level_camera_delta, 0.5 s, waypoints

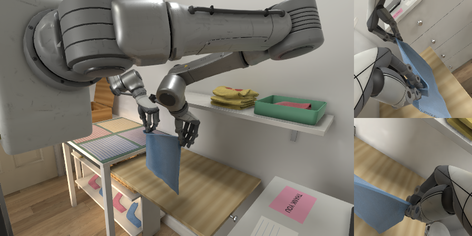R 29 305 704, -9 100 4, 69 3 72, 0, tips 18 49 134, 27 57 137, 7 47 133, -12 51 132. L -120 306 848, 4 100 4, -75 0 67, 0, tips 18 -47 134, 28 -59 135, 6 -59 136, -12 -52 132. Base. Camera 1299, 1 29 96, 100 -2 0

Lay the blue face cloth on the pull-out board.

R497515496498500496500t505538477i492474488m498494496r500500500 L493534493501500500500t505464479i493522489m500514493r500500500 B500500500
